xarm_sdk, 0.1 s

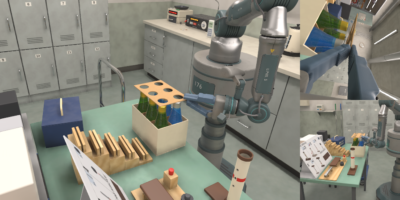R 448 183 220, 64 -76 3, -2 2 100, 2. Base. Camera 1034 752 628, -52 -72 -46, -82 58 3
arm.set_servo_cartesian([448.0, 182.8, 220.4, 88.4, 0.0, 40.2])
arm.set_gripper_position(15)
base.move(0.0, 0.0, 0.0)

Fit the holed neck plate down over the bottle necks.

arm.set_servo_cartesian([447.2, 180.9, 206.9, 88.0, 0.4, 40.2])
arm.set_gripper_position(0)
base.move(-0.1, -0.2, 0.0)
